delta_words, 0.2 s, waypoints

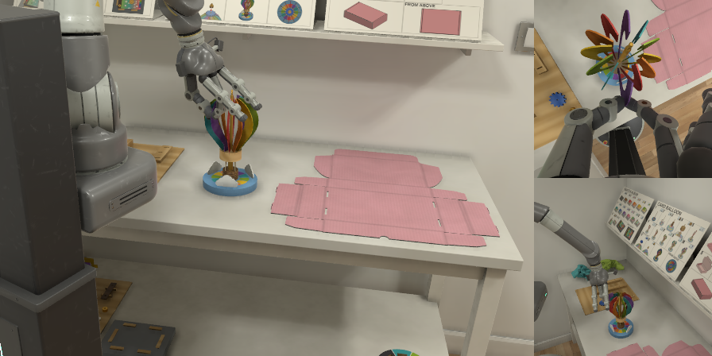R -120 434 1363, 24 96 12, 80 -13 -59, 0, tips 0 -8 174, 30 124 156, 0 12 176, -30 126 156. Base. Camera 666, 2 41 91, 100 -5 0

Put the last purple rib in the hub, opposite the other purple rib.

R right 6 away 11 tipnear 4 tipleft 3t500512494i500500500m500486494r500500500 B500500500
